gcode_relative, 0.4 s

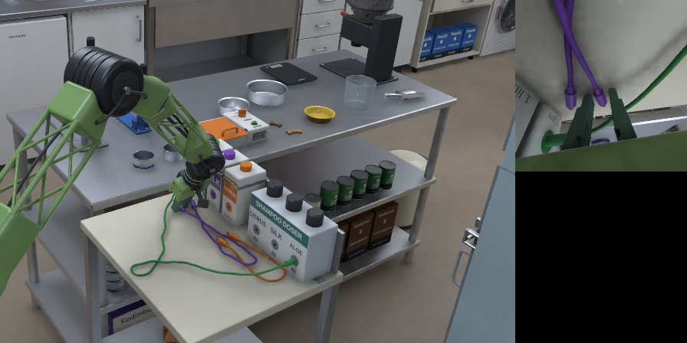R 916 197 6, 1 41 -91, -100 2 0, 26. Base. Camera -179 -986 1053, 67 55 -49, 67 -74 9

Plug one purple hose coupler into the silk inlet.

G91 G1 X0.3 Y0.5 Z-1.2 A0.0 B0.0 C0.0 S20.7
